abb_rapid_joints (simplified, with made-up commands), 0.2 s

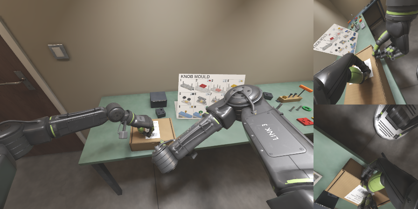R joints 90 16 -124 124 40 -77 -57, 415 -59 892, 93 2 -36, -36 -1 -93, 4, tips 14 31 124, 23 52 124, 6 48 123, -10 42 58, -22 41 52. L joints 77 34 -93 96 94 -40 -24, 466 9 914, 3 -9 -100, -19 98 -10, 0, tips 16 -45 123, 23 -51 126, 7 -48 124, -10 -43 56, -22 -42 51. Torso joints 454. Base. Head -5 41. Camera 107 -6 1431, 75 -7 -66, -9 -100 0
T_ROB_R: MoveAbsJ [90.5,16.1,-124.0,123.8,39.5,-77.0,-57.5], v10, fine, tool0;
T_ROB_R: g_MoveTo 4.0;
T_ROB_R: Set_thumb [14.2,30.8,123.9];
T_ROB_R: Set_index [22.7,51.7,124.3];
T_ROB_R: Set_middle [6.3,47.8,123.2];
T_ROB_R: Set_ring [-10.4,41.6,57.8];
T_ROB_R: Set_little [-21.6,41.1,52.4];
T_ROB_L: MoveAbsJ [77.2,34.0,-93.4,96.2,93.6,-40.3,-24.0], v10, fine, tool0;
T_ROB_L: g_MoveTo 0.0;
T_ROB_L: Set_thumb [16.1,-45.0,122.6];
T_ROB_L: Set_index [23.2,-50.9,125.7];
T_ROB_L: Set_middle [7.2,-48.2,124.0];
T_ROB_L: Set_ring [-10.0,-42.8,55.7];
T_ROB_L: Set_little [-22.4,-41.8,50.8];
Set_torso [454.1];
Set_base [0.0,0.0,0.0];
Set_head [-5.0,41.0];

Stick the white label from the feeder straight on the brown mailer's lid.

T_ROB_R: MoveAbsJ [93.8,19.5,-123.3,128.2,41.6,-77.4,-58.4], v150, fine, tool0;
T_ROB_R: g_MoveTo 0.0;
T_ROB_R: Set_thumb [15.3,37.4,122.5];
T_ROB_R: Set_index [22.8,51.2,124.4];
T_ROB_R: Set_ring [-10.6,41.8,57.6];
T_ROB_R: Set_little [-21.2,41.0,52.3];
T_ROB_L: MoveAbsJ [80.8,35.7,-93.7,99.1,95.4,-41.5,-22.2], v150, fine, tool0;
T_ROB_L: Set_thumb [16.6,-52.0,119.6];
T_ROB_L: Set_index [22.7,-47.8,124.2];
T_ROB_L: Set_middle [6.3,-47.5,122.3];
T_ROB_L: Set_ring [-10.0,-42.4,56.6];
T_ROB_L: Set_little [-22.0,-41.6,50.7];
Set_head [-4.9,41.0];
